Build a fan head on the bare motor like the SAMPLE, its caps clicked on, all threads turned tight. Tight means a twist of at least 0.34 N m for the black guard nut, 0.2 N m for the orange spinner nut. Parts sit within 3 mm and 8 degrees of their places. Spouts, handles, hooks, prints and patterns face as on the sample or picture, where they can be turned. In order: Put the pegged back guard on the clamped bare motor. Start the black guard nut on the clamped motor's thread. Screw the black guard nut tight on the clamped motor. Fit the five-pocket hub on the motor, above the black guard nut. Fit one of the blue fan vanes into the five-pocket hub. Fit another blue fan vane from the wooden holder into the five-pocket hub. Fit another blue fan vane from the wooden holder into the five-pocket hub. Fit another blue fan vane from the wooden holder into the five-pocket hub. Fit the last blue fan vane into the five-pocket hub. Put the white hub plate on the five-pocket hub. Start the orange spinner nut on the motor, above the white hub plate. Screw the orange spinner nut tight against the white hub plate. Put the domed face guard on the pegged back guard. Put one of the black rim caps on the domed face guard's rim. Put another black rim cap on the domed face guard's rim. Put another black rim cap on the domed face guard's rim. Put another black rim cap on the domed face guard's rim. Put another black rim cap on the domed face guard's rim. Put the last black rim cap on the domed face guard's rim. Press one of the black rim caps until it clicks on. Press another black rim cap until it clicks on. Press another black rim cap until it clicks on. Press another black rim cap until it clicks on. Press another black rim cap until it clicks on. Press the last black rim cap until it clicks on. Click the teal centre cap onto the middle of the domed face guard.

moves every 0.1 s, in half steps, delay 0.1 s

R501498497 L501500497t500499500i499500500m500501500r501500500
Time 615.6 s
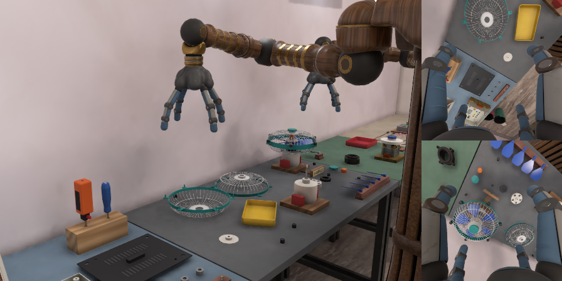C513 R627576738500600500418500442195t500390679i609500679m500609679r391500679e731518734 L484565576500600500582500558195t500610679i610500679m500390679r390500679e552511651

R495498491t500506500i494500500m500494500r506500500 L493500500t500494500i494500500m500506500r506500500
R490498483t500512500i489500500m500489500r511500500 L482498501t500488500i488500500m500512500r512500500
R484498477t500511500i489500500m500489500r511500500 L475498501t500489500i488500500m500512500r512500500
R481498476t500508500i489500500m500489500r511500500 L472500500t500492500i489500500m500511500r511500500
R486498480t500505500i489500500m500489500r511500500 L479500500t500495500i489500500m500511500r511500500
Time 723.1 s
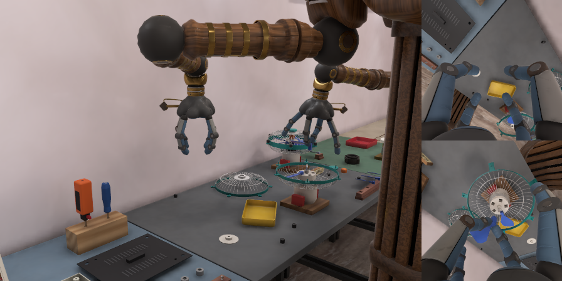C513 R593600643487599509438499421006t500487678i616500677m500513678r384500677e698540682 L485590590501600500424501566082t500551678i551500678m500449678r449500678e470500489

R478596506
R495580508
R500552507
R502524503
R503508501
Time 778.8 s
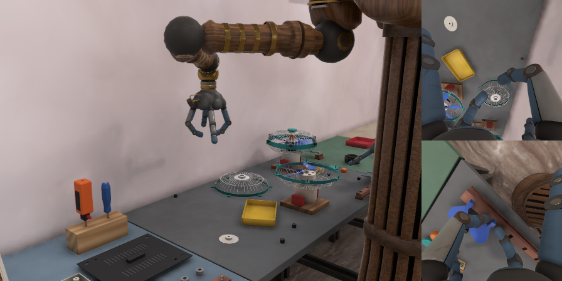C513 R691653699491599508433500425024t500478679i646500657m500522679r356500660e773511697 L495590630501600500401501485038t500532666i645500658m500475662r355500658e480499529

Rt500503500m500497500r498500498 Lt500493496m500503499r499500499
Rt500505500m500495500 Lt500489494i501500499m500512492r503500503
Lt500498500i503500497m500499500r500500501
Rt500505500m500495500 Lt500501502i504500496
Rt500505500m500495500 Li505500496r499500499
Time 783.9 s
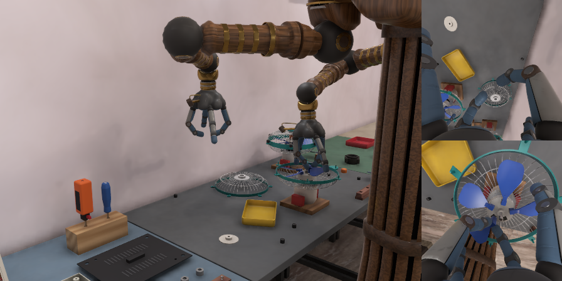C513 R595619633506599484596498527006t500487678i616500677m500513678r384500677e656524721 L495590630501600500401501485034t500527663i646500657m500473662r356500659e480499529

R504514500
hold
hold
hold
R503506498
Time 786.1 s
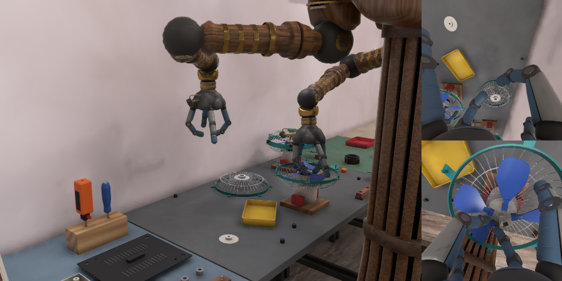C513 R595625633505598483596500528022t500479678i630500670m500521678r370500670e658528720 L495590630501600500401501485034t500527663i646500657m500473662r356500659e480499529

R503496501i510500492r490500492
R503492501i506500495r494500495
R501484502i507500494r496500496
R500474504i504500496r496500496
R502454511i511500490
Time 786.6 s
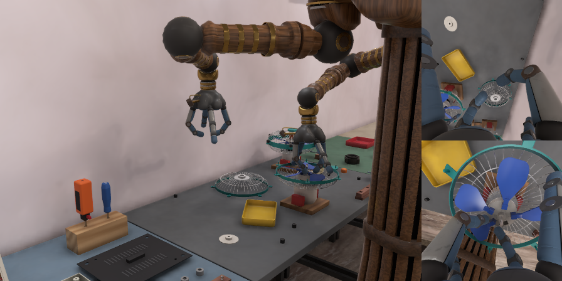C513 R595623633505598483596500528023t500479678i640500663m500521679r357500661e658526721 L495590630501600500401501485034t500527663i646500657m500473662r356500659e480499529

R507428517502504499500i506500494r497500497
R521414527502514499500i502500498e534442522
R540416544503528498500r497500497e560436527
R564436558507544496500i502500498
R585470566508556493500i504500496r497500497
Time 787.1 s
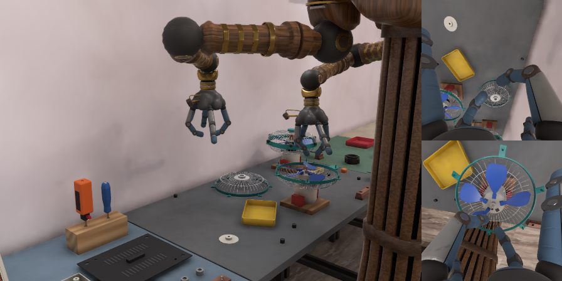C513 R599605640503599484599499517023t500479678i643500660m500521679r359500662e666515725 L494590630501600500401501485034t500527663i646500657m500473662r356500659e480499529

R597502566508562493500r497500497
R599526565508564493500r497500497
R598536561507564496500r494500494
R597538559507564496500
R597538559507564496500
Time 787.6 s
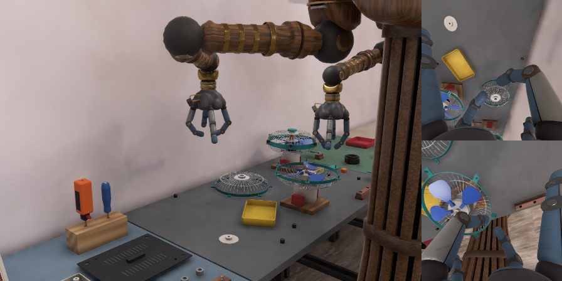C513 R623606658500599490592496460023t500479678i643500660m500521679r361500664e702513729 L495590630501600500401501485034t500527663i646500657m500473662r356500659e480499529

R595540560508562498500
R595540560506562499500
R597540559506562499500
R597540559506562499500
R595538560505562501500
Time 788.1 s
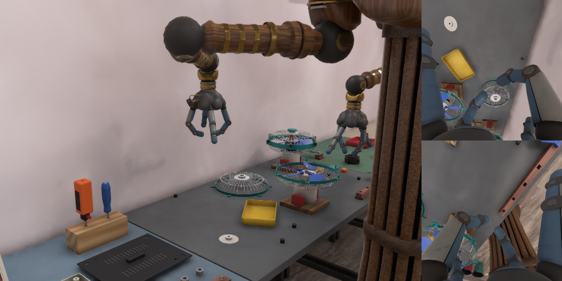C513 R651618676497600496547498412023t500479678i643500660m500521679r360500663e750518713 L495590630501600500401501485034t500527663i646500657m500473662r356500659e480499529

R595538560505564501500
R595540560505564501500
R595540560504562502500
R595538560503562505500
R594540558503562505500
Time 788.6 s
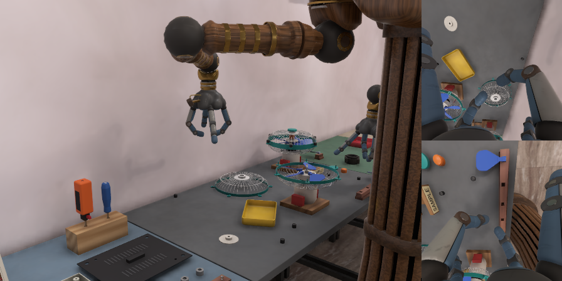C513 R677629693494600502489501401023t500479678i643500660m500521679r360500663e781521686 L495590630501600500401501485034t500527663i646500657m500473662r356500659e480499529

R594542558503562505500
R588544555503558505500e545532411
R578546549502552503500e534536424
R558542540502540503500e519536445
R535534524502524503500
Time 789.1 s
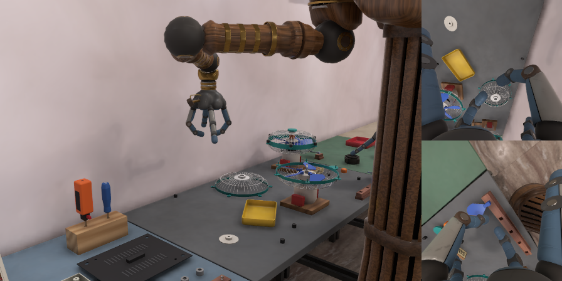C513 R700641708491599507439500421023t500479678i643500660m500521679r360500663e793528663 L495590630501600500401501485034t500527663i646500657m500473662r356500659e480499529

R516522511503512501500
R504508502502504499500
hold
R501498497
hold
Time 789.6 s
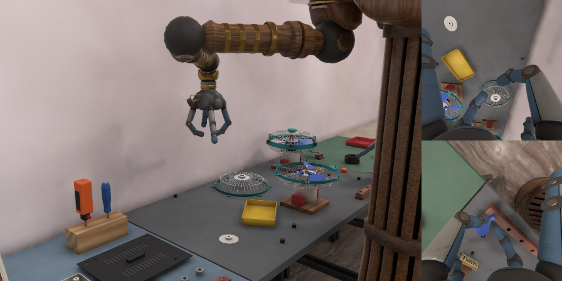C513 R703645711491599508433500426023t500479678i643500660m500521679r360500663e793530661 L495590630501600500401501485034t500527663i646500657m500473662r356500659e480499529

hold
hold
hold
R499498498
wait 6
R502508499
R500518500
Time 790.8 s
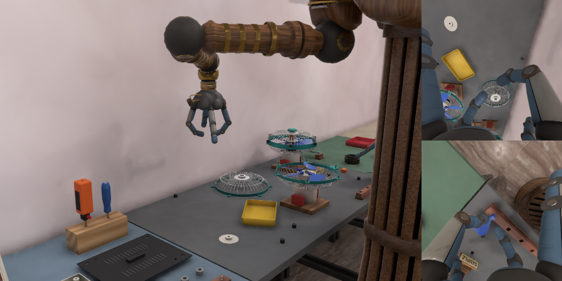C513 R703645711491599509433500426023t500479678i643500660m500521679r360500663e793530661 L495590630501600500401501485034t500527663i646500657m500473662r356500659e480499529

R497526499
R497530499
R500524500
R500514500
R499506498
